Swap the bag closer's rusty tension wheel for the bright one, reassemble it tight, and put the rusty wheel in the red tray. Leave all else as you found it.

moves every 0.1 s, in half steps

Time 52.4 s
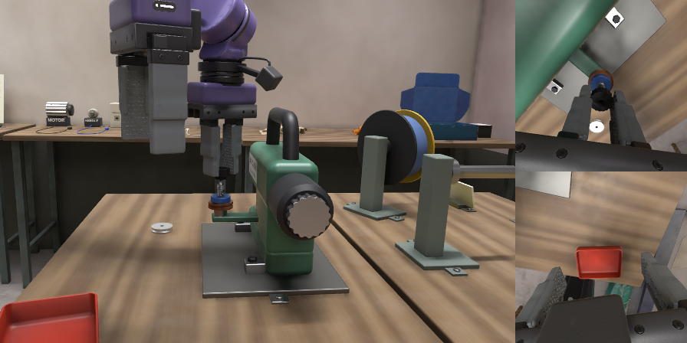C511 R474514355500600500549500413094e455437277 L486532414500600500424500435026e411445432

hold
hold
L500500500
R500502506500502500460 L500494500
R499504518500504500460 L500484500
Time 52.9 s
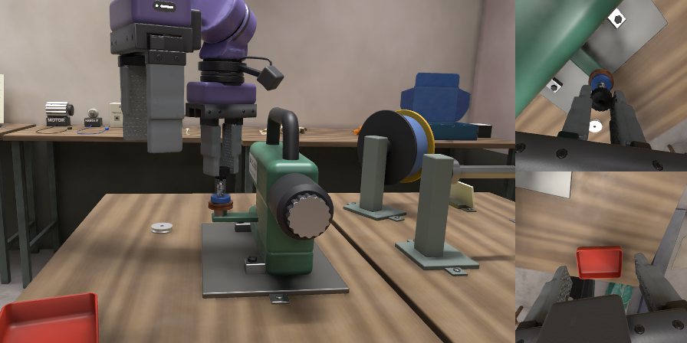C511 R474514356500600500549500413064e455437277 L486532414500600500426500433026e411445432

R501508544500508500460 L496470507
R504516573500514500482 L492458523
R504524604500520500500e540460620 L483460551e480462538
R506530631500524500500e543468645 L472472584e473460559
R504532647502526500500e540480659 L464486610e467464574
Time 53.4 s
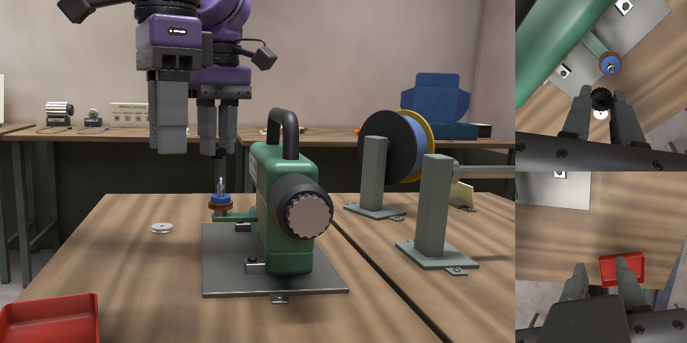C511 R476518373500600499538499408036e461430294 L484525422500600500425500433026e408439437

R504534656502528500500e530492665 L459494628e462466577
R504536656502530500500e520506662 L455496637e460466566
R505536656502530499500e513520660 L454496641e459468562
R514542648502528499500 L454496641e459476564
R528550633502524499500 L454496641e458486568
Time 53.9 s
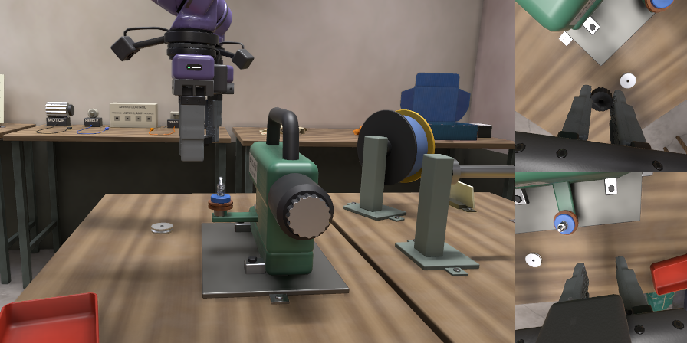C511 R478525403500600499519499402036e465431327 L475524450500600500425500433026e401433451

R541560605502518499500 L454498641e457494570
R549568568 L453498643e455500569
R544566536502506499500 L454498641e456504565
R531558514 L454496639e459512564
R516540502 L456496633
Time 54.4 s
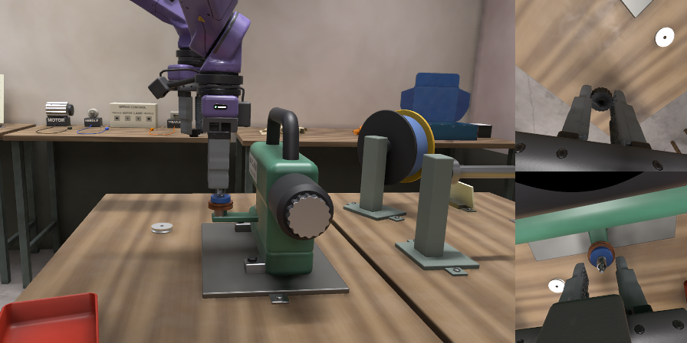C511 R486538414500600499513499401036e467442342 L466524478500600500425500433026e392433465

R506524500 L458498623
L464498602
L472498576
L484498547
hold
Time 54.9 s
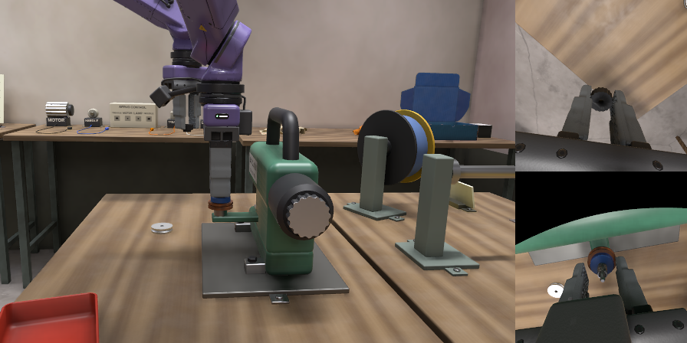C511 R486540414500600500513500401036e467444343 L461524496500600500425500433026e387435472

hold
R500498500
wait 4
L500500498
hold
hold
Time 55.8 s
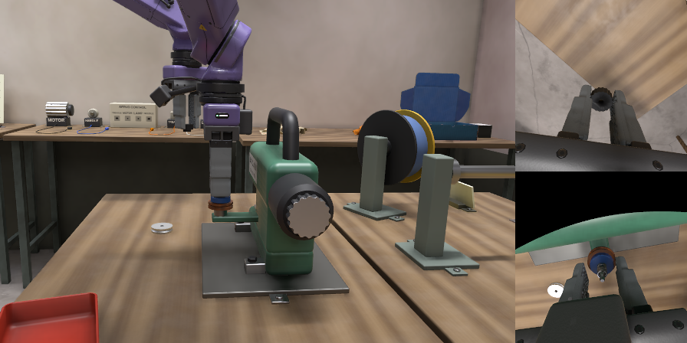C511 R486539414500600500513500401036e467444343 L461524496500600500425500433026e387436473

R500500500500500500464
hold
hold
hold
R500494500
R500484498
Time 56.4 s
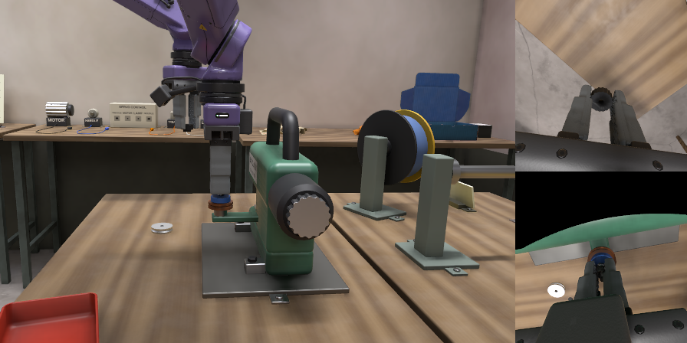C511 R486539414500600500513500401011e467444343 L461524496500600500425500433026e387436473

R502466499
R502446499
R490442498
R473450493
R446478486e492470483
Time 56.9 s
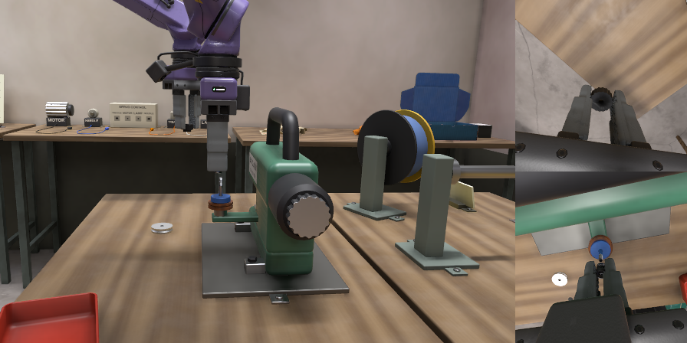C511 R484530414501600500513500401011e466439341 L461524496500600500425500433026e387436473

R422508482
R412544480
R418582481
R430612482e505532528
R442628483
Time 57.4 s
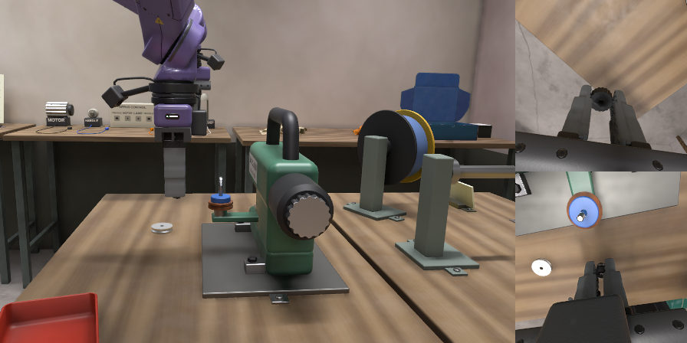C511 R469543410501600500513499401011e465437342 L460523496500600500425500433026e387436473

R454624486
R468610490
R479586495
R488562497e504536517
R496540499
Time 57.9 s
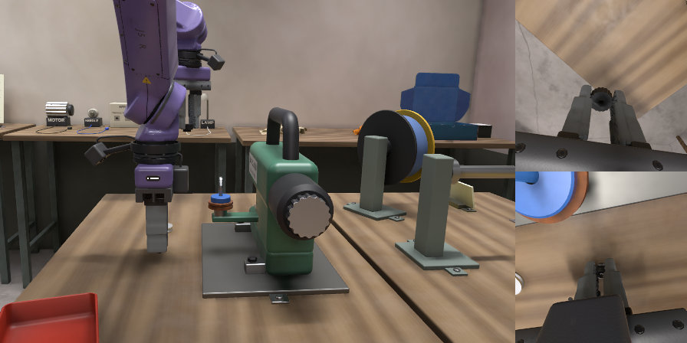C511 R463562409500600500513500401011e465446349 L461524496500600500425500433026e387436473

hold
hold
hold
hold
R500500500500500502535
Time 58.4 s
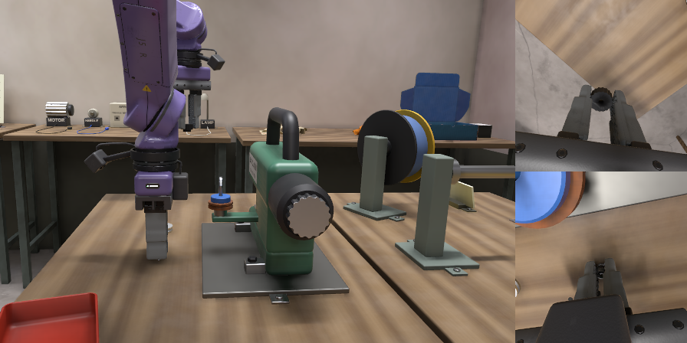C511 R464563409500600500513500401011e466449350 L461524496500600500425500433026e387436473

hold
R500500500
hold
R500494500
R500482500
R504458501
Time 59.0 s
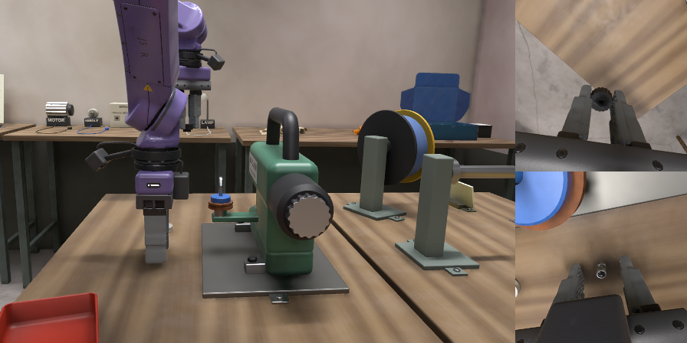C511 R464563409500600500513500401046e466448349 L461524496500600500425500433026e387436473

R510428502
R525402508e499452465
R546384516e500454459
R569388522500500500500e503470464
R589408525e504488474
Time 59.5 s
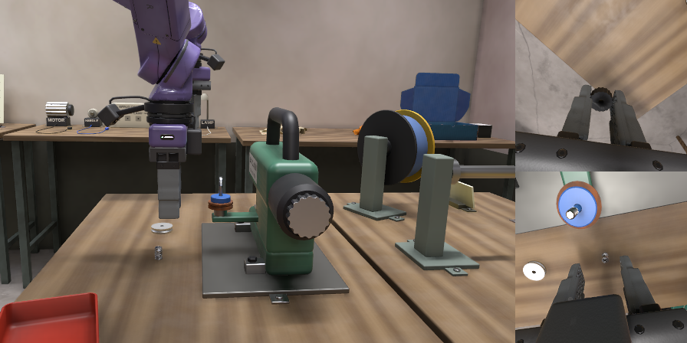C511 R470545411500600500513500401046e466440343 L461523496500600500425500433026e387436473

R595442522e507508487
R593482517e511528499
R571512512
R544528505
R520528503
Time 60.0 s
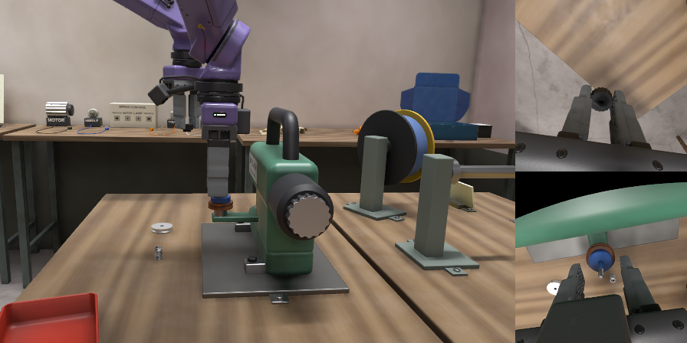C511 R486540414499600500513500401046e468444343 L461524496500600500425500433026e387436473

hold
hold
hold
hold
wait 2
R500500500500500500460
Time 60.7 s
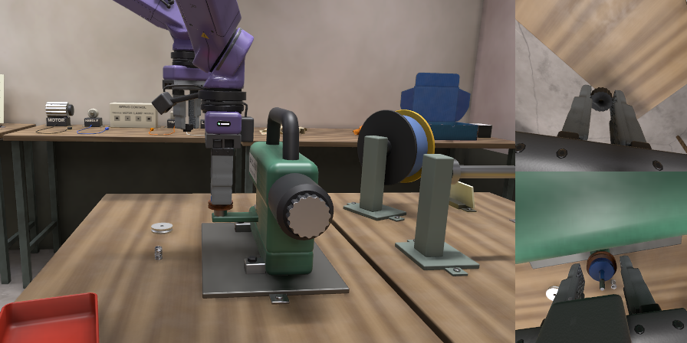C511 R487542414500600500513500401046e468446344 L461524496500600500425500433026e387436473

R500500500500500500460
R500500500500500500460
R500500498500500500490
R500494498500500500490
R500482498500500500490
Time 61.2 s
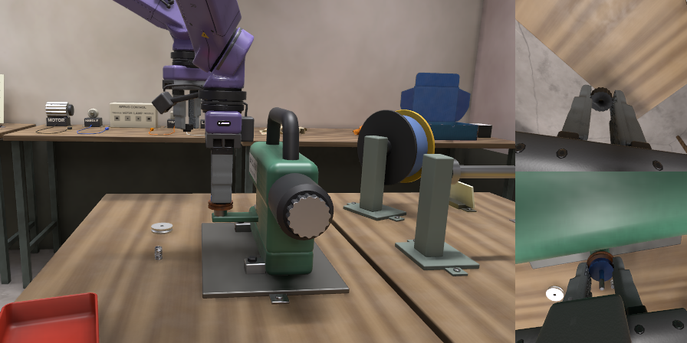C511 R487542414500600500513500401029e468446343 L461524496500600500425500433026e387436473

R500462500
R500442500
R495434497e495466480
R485440488
R464462470
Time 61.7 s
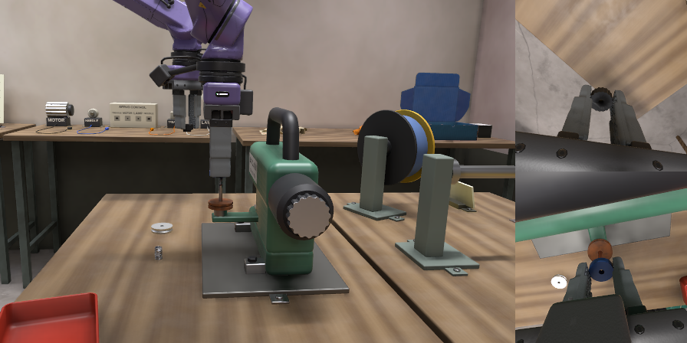C511 R486531413500600500513500401029e467440341 L461524496500600500425500433026e387436473

R443492448
R436530436e501476457
R442574436e507502471
R458608440e516528487
R471630445e520546503
